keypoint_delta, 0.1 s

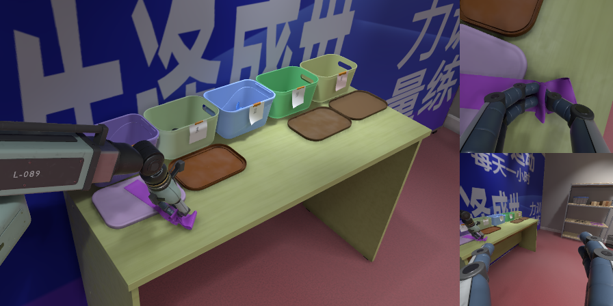R 96 518 108, 46 7 88, 89 -10 -45, 126, tips 0 -75 146, 12 74 147, -12 74 147. L -88 808 825, 23 93 31, 81 -1 -58, 0, tips 0 12 145, 12 -3 142, -12 -4 143. Camera 1567, 4 60 80, 100 -6 0

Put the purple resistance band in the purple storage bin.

R500500501500500499500500499 L499502502498501500498501500t500483492i500503500m500501501
